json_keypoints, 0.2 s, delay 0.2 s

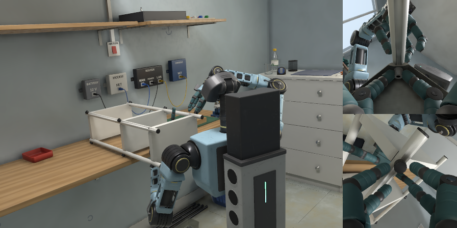R 315 4 1002, -14 73 -67, -73 38 56, 25, tips 18 -21 131, 19 21 131, -19 21 131, -19 -21 131. L 314 33 960, -20 -70 68, -19 71 68, 112, tips 19 92 115, 19 -92 115, -19 -14 131, -19 10 131. Base. Camera -992 760 1346, 87 -43 -23, -45 -89 -8
{"right": {"points": [331.1, -83.6, 1082.8, 331.5, -4.8, 989.5, 298.3, 12.5, 1015.0], "thumb": [18.1, -20.6, 130.9], "index": [18.6, 20.9, 131.3], "middle": [-18.6, 20.9, 130.8], "ring": [-18.6, -20.7, 130.6]}, "left": {"points": [339.0, 117.4, 878.3, 302.0, 80.0, 1004.7, 326.9, -13.7, 915.6], "thumb": [19.0, 92.3, 115.0], "index": [18.6, -91.7, 115.2], "middle": [-18.6, -14.3, 131.2], "ring": [-18.6, 10.0, 131.1]}, "base": [0.0, 0.0, 0.000]}

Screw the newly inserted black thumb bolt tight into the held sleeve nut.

{"right": {"points": [324.1, -83.4, 1084.9, 317.9, 13.3, 1010.6, 276.8, -4.5, 1004.7], "thumb": [18.1, -20.5, 130.8], "index": [18.6, 20.8, 131.4], "middle": [-18.6, 20.7, 130.4], "ring": [-18.6, -20.2, 130.5]}, "left": {"index": [18.6, -91.8, 115.0], "middle": [-18.6, -2.7, 126.8], "ring": [-18.6, -2.5, 125.3]}, "base": [0.1, -0.1, 0.000]}
